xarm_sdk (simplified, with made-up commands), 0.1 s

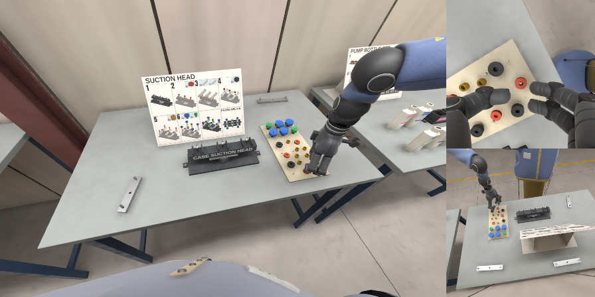R 548 -269 62, 0 -1 -100, -98 22 0, 27, tips 0 -27 158, 15 22 160, -15 22 160. Base. Camera 132 6 576, 65 11 -75, 16 -99 0
arm.set_servo_cartesian([547.9, -268.7, 61.6, -179.8, -0.4, -102.8])
arm.set_gripper_position(148)
arm.move_thumb(0.0, -26.6, 158.2)
arm.move_index(15.2, 22.4, 159.9)
arm.move_middle(-15.2, 22.4, 159.9)
base.move(0.0, 0.0, 0.0)

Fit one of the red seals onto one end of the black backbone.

arm.set_servo_cartesian([547.6, -268.1, 57.1, -179.7, -0.3, -102.9])
arm.set_gripper_position(129)
arm.move_thumb(0.0, -24.6, 157.2)
arm.move_index(15.2, 20.4, 158.9)
arm.move_middle(-15.2, 20.4, 158.9)
